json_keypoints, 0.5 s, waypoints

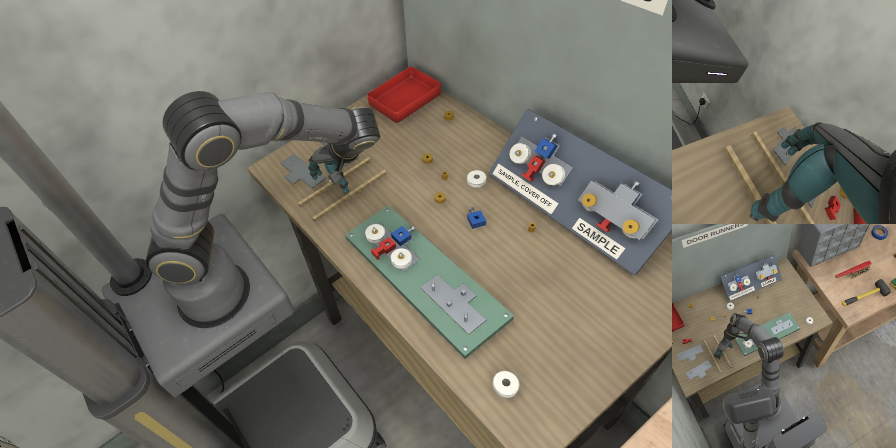R 395 58 83, 0 0 -100, -24 97 0, 72, tips 12 -3 105, 18 82 106, 3 81 105. Base. Camera 70 -662 891, 25 59 -77, 80 -57 -17
{"arm": {"points": [394.9, 58.4, 202.9, 406.3, 13.7, 82.9, 383.8, 103.1, 82.8], "thumb": [12.4, -3.2, 104.5], "index": [18.2, 81.8, 105.5], "middle": [3.5, 81.4, 105.5]}, "base": [0.0, 0.0, 0.000]}

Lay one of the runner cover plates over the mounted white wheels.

{"arm": {"points": [389.3, 154.3, 202.4, 431.9, 135.9, 82.5, 347.0, 172.5, 82.3], "thumb": [12.3, -3.1, 104.3], "index": [18.2, 82.0, 105.5], "middle": [3.4, 81.7, 105.8]}, "base": [-0.1, 0.1, 0.000]}
